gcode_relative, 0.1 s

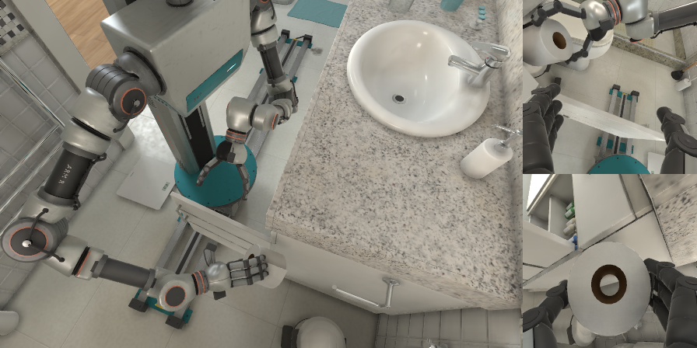R 509 -340 492, 49 80 -34, 55 2 84, 96, tips 0 -58 145, 23 50 147, 0 55 147, -23 49 147. L 312 -223 577, 19 -72 -67, -89 -41 18, 125, tips 0 72 145, 23 -70 146, 0 -70 146, -23 -71 146. Base. Camera 623 -460 1323, -28 40 -87, 81 58 0

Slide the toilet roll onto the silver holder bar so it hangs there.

T1 G91 G1 X20.9 Y7.6 Z-9.1 A-2.6 B-6.8 C0.9 S80.8
T2 G91 G1 X0.0 Y0.0 Z0.0 A0.0 B0.0 C0.0 S124.8
